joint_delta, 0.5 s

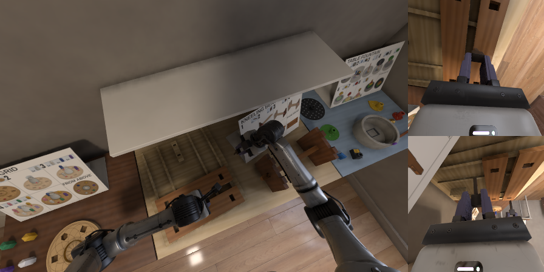R joints 15 28 -23 104 -124 95 103, 439 -192 209, -4 42 -91, -95 -31 -10, 21. L joints 11 22 -66 127 18 -89 5, 238 -5 192, 13 -32 -94, -93 -37 0, 21. Torso joints 604. Base. Head -5 66. Camera 219 -5 890, 41 -3 -91, -9 -100 0

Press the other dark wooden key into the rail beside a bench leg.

R500500500500500500500479 L500500500500500499500479 B536374499
